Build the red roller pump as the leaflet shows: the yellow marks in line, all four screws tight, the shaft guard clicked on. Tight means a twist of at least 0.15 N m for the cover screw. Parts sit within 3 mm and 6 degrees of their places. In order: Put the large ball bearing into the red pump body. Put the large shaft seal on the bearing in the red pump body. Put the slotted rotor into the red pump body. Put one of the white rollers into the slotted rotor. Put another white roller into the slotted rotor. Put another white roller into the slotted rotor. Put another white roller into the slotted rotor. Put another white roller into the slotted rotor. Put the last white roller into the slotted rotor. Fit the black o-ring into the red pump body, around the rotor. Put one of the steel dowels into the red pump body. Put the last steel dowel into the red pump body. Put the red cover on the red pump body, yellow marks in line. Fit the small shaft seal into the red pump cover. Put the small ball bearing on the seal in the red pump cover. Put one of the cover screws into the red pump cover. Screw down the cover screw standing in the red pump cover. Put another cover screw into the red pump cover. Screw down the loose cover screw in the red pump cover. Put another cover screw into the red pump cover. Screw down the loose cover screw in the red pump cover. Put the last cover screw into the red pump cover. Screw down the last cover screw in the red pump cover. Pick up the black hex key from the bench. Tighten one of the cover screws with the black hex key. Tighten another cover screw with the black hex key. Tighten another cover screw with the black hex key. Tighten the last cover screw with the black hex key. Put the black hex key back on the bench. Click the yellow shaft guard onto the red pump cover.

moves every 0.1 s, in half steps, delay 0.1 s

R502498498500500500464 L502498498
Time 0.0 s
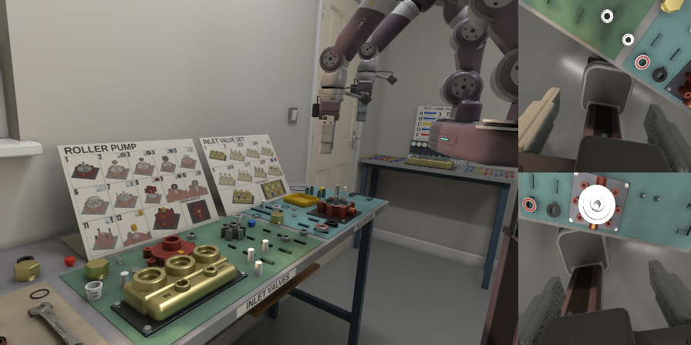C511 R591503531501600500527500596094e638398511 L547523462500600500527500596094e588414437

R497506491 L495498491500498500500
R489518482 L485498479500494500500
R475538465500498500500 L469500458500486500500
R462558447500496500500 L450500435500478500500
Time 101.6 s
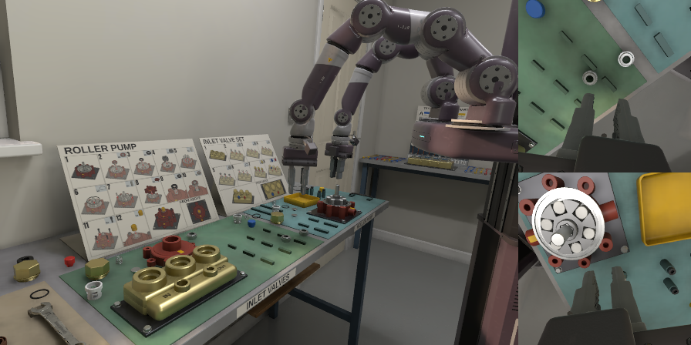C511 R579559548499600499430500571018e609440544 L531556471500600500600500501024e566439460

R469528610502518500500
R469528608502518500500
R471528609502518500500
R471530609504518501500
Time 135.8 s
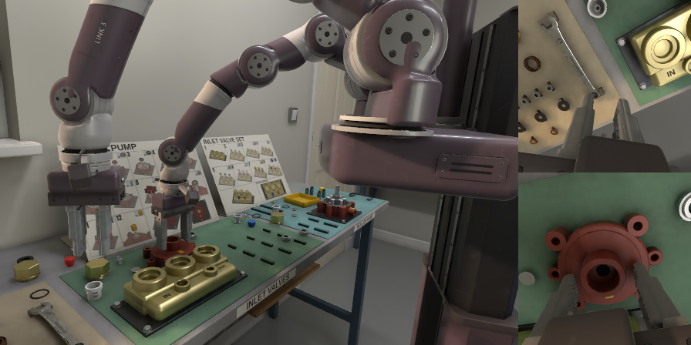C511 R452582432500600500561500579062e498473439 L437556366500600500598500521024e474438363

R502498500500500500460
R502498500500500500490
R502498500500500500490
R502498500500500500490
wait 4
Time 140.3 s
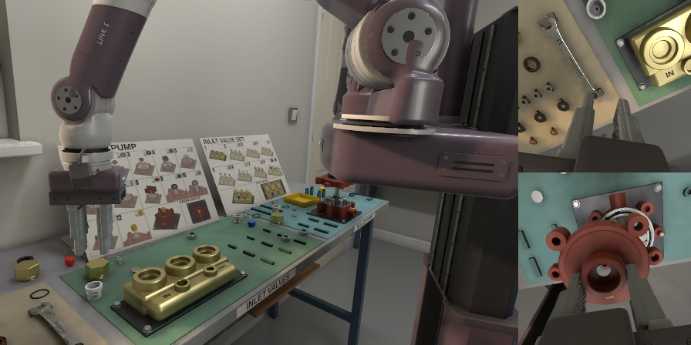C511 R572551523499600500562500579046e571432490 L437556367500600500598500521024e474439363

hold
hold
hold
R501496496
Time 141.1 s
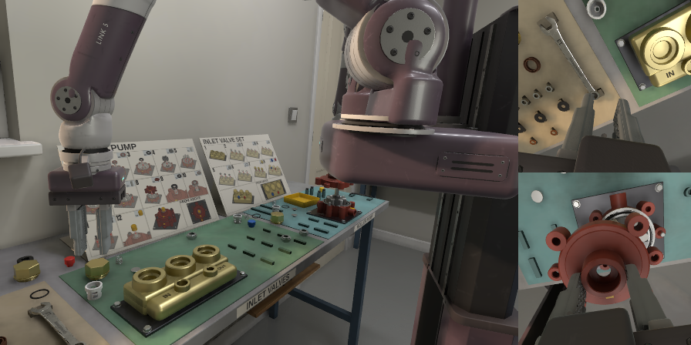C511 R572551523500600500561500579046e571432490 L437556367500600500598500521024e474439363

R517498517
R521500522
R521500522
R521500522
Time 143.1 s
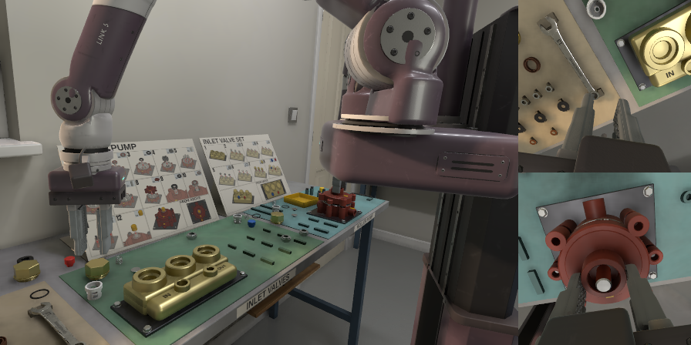C511 R578568531499600500561500579046e575447501 L437556367500600500598500521024e474439363

R500502498
R500508498
hold
R502502498500500500512
hold
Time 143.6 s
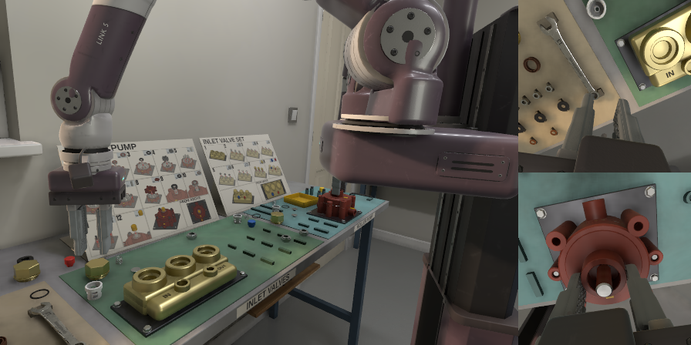C511 R578570531499600500561500579046e575449502 L437556367500600500598500521024e474439363

hold
hold
hold
hold
R501484496
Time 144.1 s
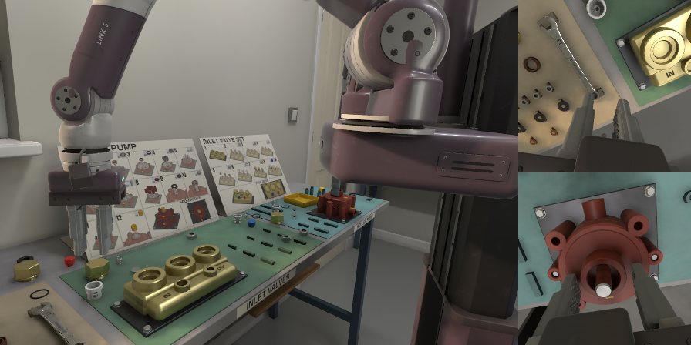C511 R578570531500600500561500579058e575449502 L437556367500600500598500521024e474439363

R501470496
R500448498
R502436498
R502442498
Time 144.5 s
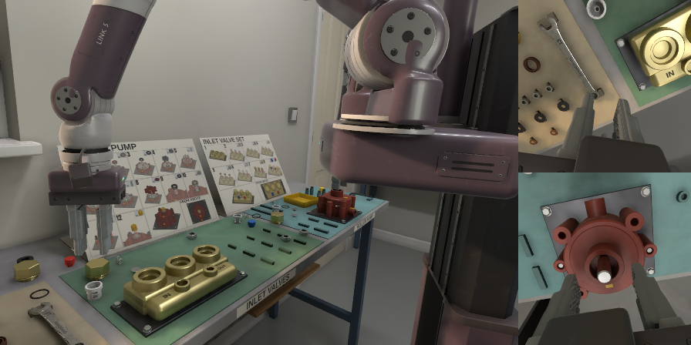C511 R578563530500600501561500579058e574444500 L437556367500600500598500521024e474439363

R502458498
R502478498
hold
hold
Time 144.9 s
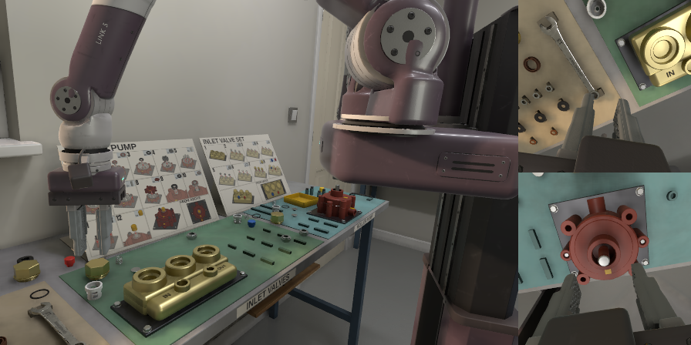C511 R578556530500600500561500579058e574437496 L437556366500600500598500521024e474439363

B501500500
R500498498 B508499500
B521498500
B536496500
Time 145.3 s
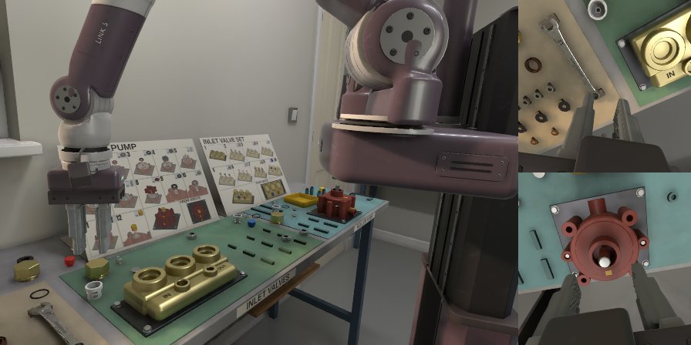C511 R577555531499600500561500579058e573437497 L436555367500600500598500521024e473439363

B547495499
B554494499
B555494500
B550495500
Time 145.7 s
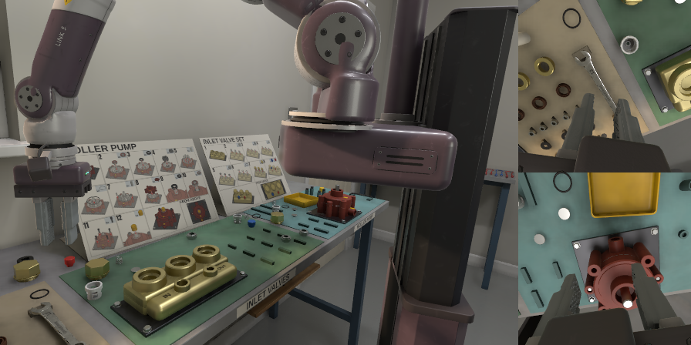C511 R557556539500600500562500579058e556437504 L416556375500600500598500521024e456440370

B540496500
B527497500
B513498500
hold
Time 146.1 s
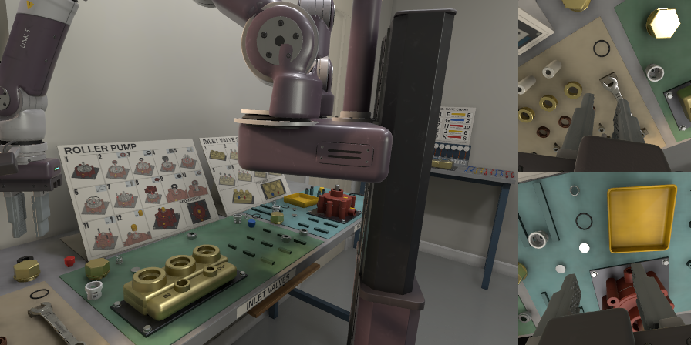C511 R543556544500600500562500579058e541437510 L402556381500600499598500521024e441439377

hold
hold
hold
hold
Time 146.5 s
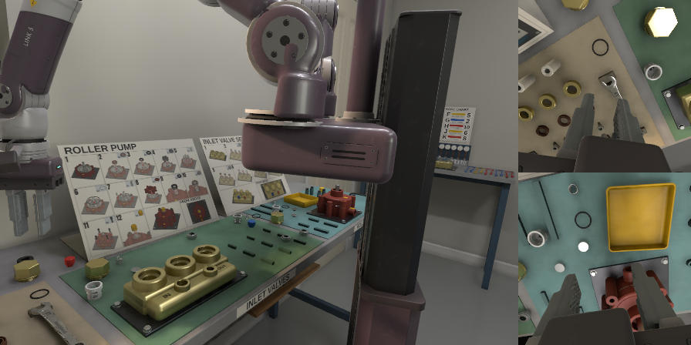C511 R544556544499600500562500579058e540437510 L403555380500600500598500521024e440439377

L488504510501492504520
L478508523503484509500
L460516542503470517500
L441524559506458523500
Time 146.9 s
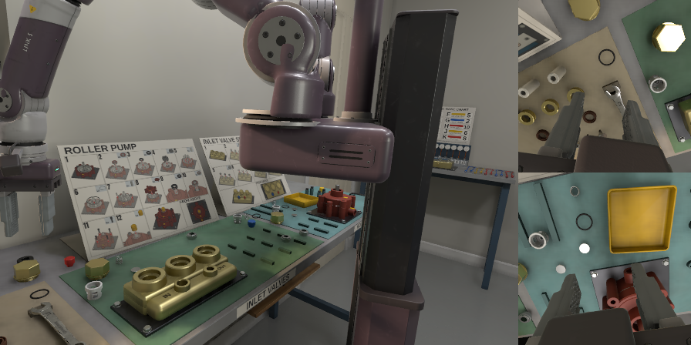C511 R543556544500600500562500579058e540437510 L400557383497600500596502526044e439440378

L429530571511450528500
L422530576517448529500
L422528578524448528500
L422528578528448529500
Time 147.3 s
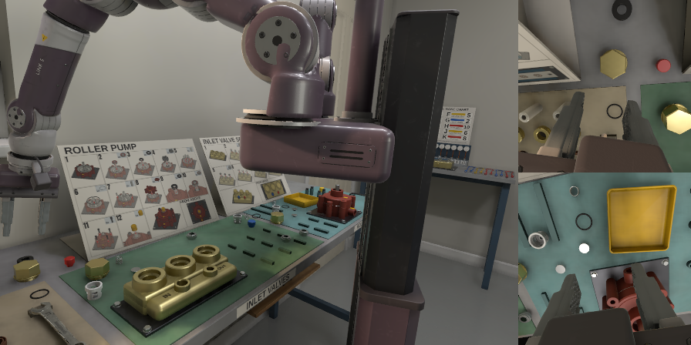C511 R543556544500600500562500579058e540437510 L384564399477597504578516561044e437449386

L424528576530450527500
L426528577532452526500
L435528570533456522500
L446528558532462518500
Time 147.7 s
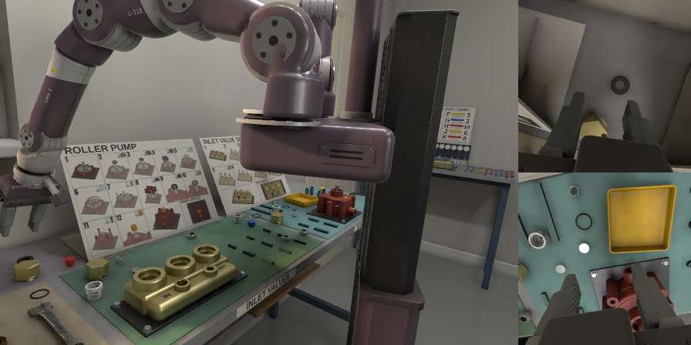C511 R544556544500600500562500579058e540437510 L369570416458590512548511587044e435462394

L465528537523472510500
R503498496 L485528516513482506500
L497518506
L502506500502498502500
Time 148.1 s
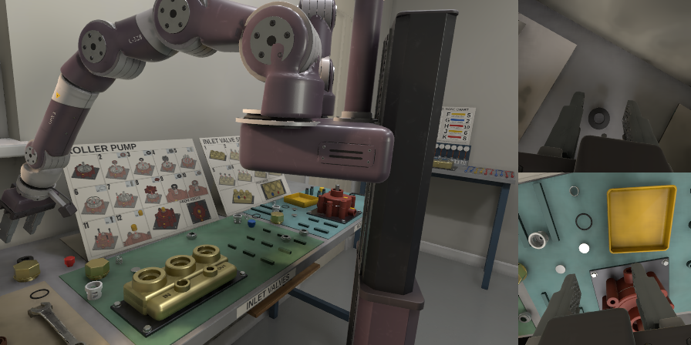C511 R544556544500600500562500579058e540437510 L363577422451585516532500595044e435474397

hold
hold
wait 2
L501498496
L501498494
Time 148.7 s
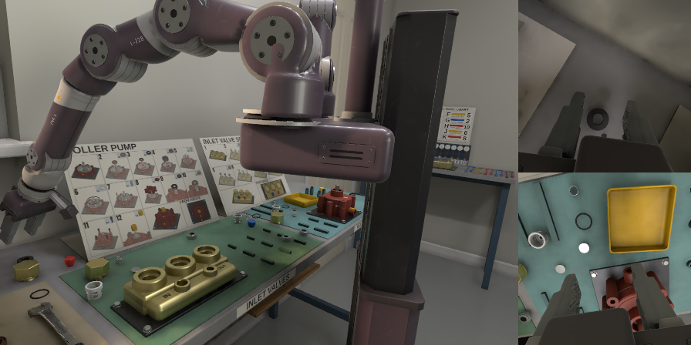C511 R544556544500600500562500579058e540437510 L363577423450585516532500595044e435475397

hold
hold
hold
L505512497
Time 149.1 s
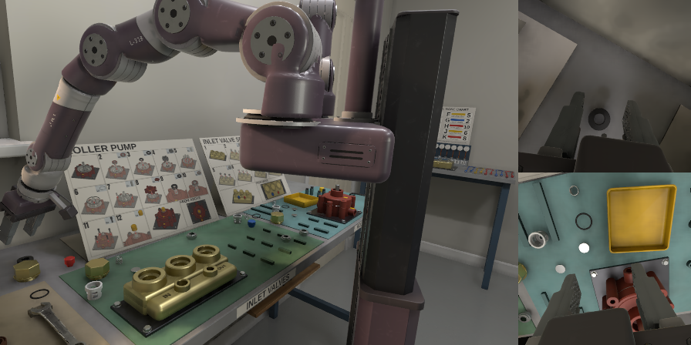C511 R544556544500600500562500579058e540437510 L363577422450585516532500595044e435475397

L511528498
L515544496
L517552497502502500500
L513548496
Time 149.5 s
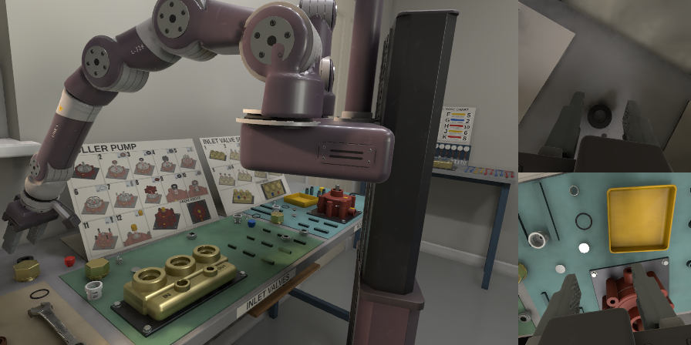C511 R544556544500600500562500579058e540437510 L365584422450585517532500595044e436480397

L507534497
L502516498
hold
hold
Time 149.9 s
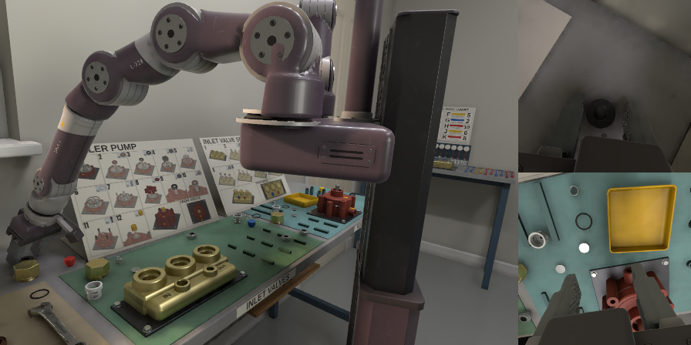C511 R544556544500600500562500579058e540437510 L366590422450585517532500595044e435486397

hold
L503500496500500500497
hold
L502500498500500500497
hold
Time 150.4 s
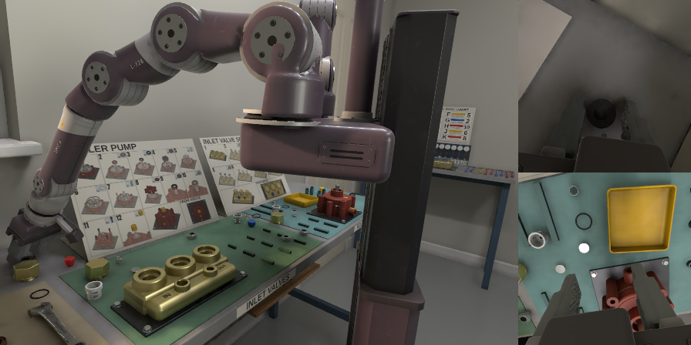C511 R544556544500600500562500579058e540437510 L366590422450585517532500595041e435486397

L502500498500500500497
hold
L502500500500500500497
hold
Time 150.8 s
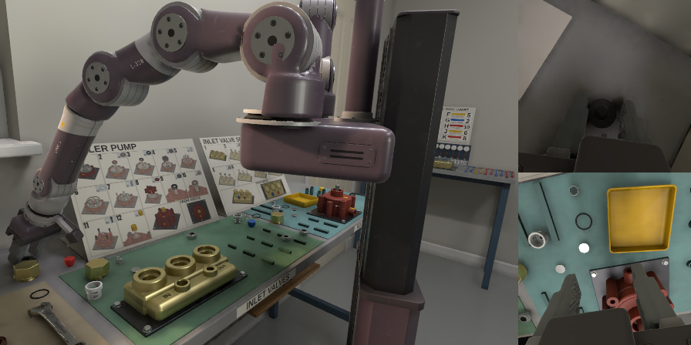C511 R544556544500600500562500579058e540437510 L366590422450585517533500595035e435486397

L502500498500500500497
hold
hold
hold
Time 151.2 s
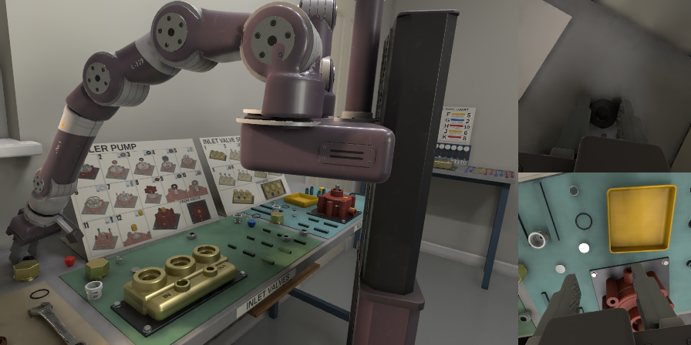C511 R544556544500600500562500579058e540437510 L366590422450585517533500595031e436487397

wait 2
L502488498
L502472498
L504444499
L512424498500502500500
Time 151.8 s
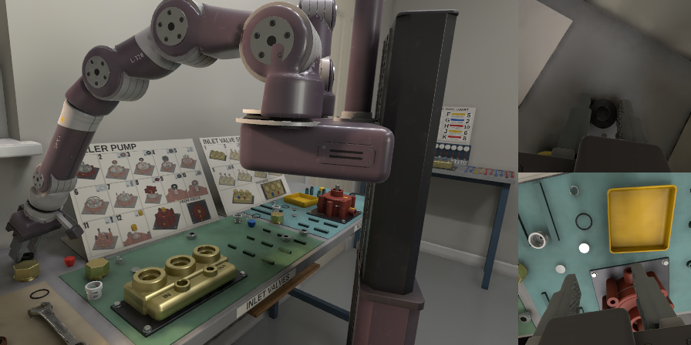C511 R544556544500600500562500579058e540437510 L366587422450585517533500595030e436484397

L527412498
L541412499500504500500
L555418499
L565426499498504500500
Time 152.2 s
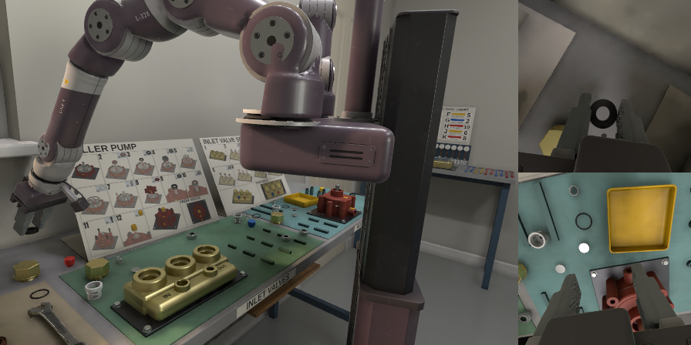C511 R544556544500600500562500579058e540437510 L372569421450585519535500594030e438466396

L569436498
L568446495500504498500
L551460497
L533474497
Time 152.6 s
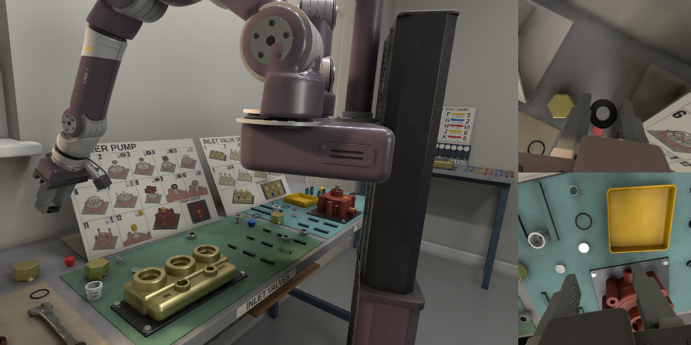C511 R544556544500600500562500579058e540437510 L385556421450585519537500593030e445448396

L517488497
hold
hold
hold
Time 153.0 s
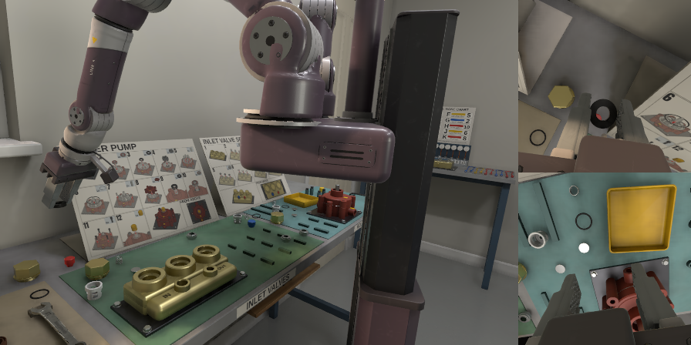C511 R544556544500600500562500579058e540437510 L388554421451585520537500593030e448444396

hold
B496497500
B489492500
B482487500
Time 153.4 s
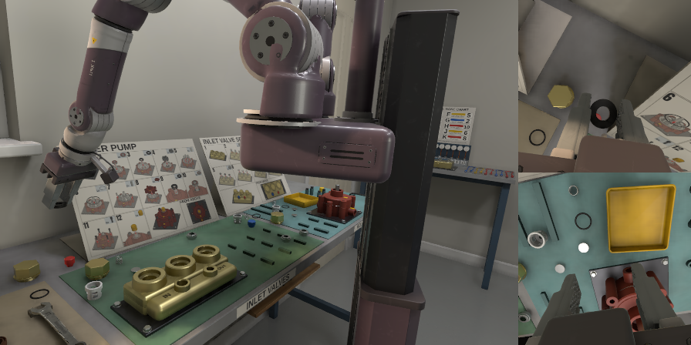C511 R544555544500600500562500579058e540437511 L389555421451585520537500593030e449444396

B474482500
B467476500
B460471500
B455468500
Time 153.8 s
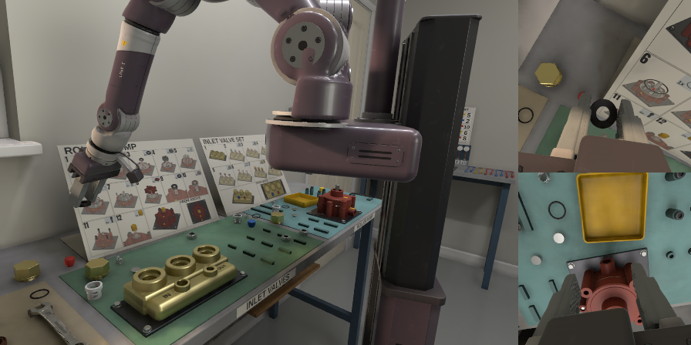C511 R558555549500600500562500579058e552437515 L403554425451585520537500593030e460444400

B450465500
B447462500
B444459500
B441458500
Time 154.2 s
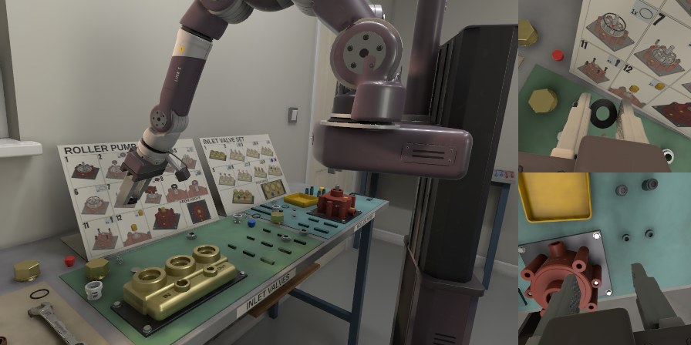C511 R583556558500600500562500579058e576437523 L427554434451585520537500593030e484444408

L502498500 B441457501
B441458501
B443459500
B445461500
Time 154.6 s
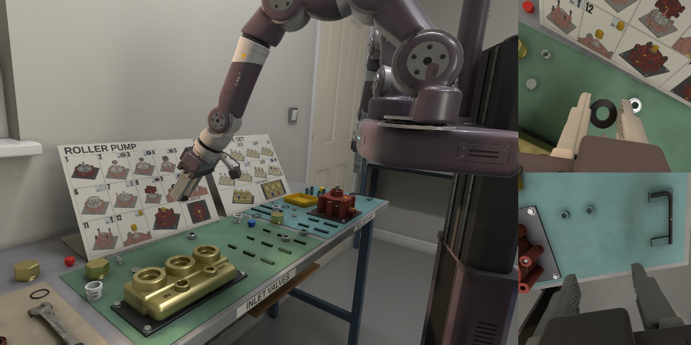C511 R611556569499600500561500579058e604437533 L456554445451585519537500593030e512444419

B449463500
B453467500
B458470500
B465475500
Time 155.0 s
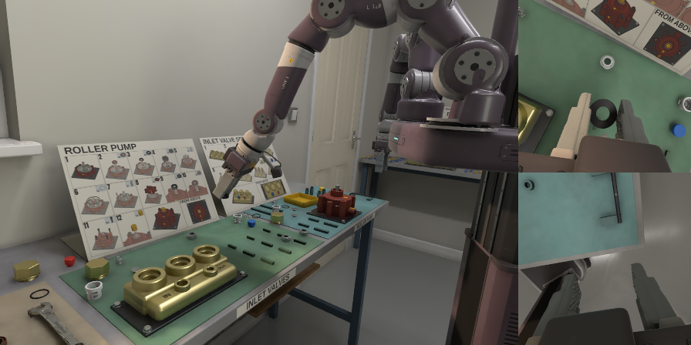C511 R635556577499600500561500579058e629437542 L480554454451585519537500593030e537444428

B472480500
B479485500
B487490500
hold
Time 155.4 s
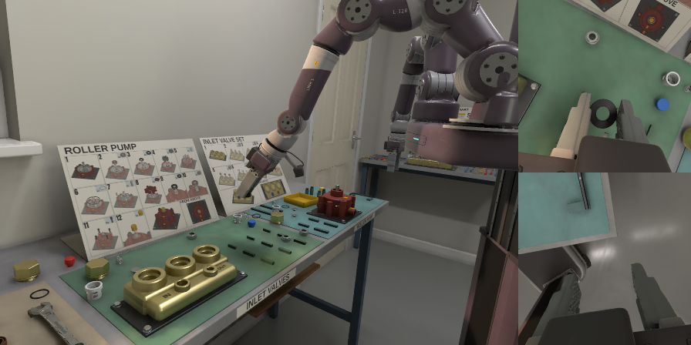C511 R647556582499600500561500579058e643437547 L492554458451585519537500593030e551444433

hold
hold
hold
hold
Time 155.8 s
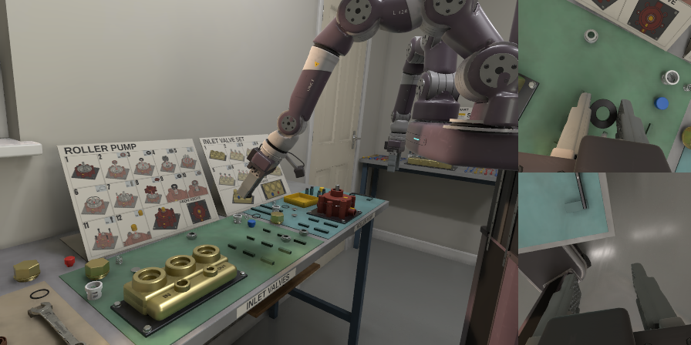C511 R648556582500600500561500579058e645437548 L493555458451585520537500593030e553444433

hold
hold
hold
hold
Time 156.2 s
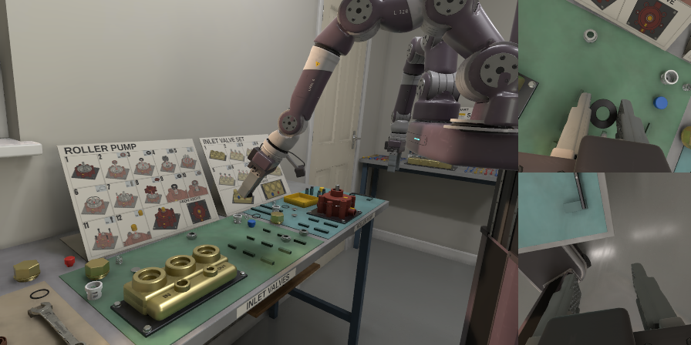C511 R649556582499600500562500579058e645437548 L493554458451585519537500593030e553444434

L513498508500504500500
L530498525500508500500
L555498548500516500500
L572498565500522500500
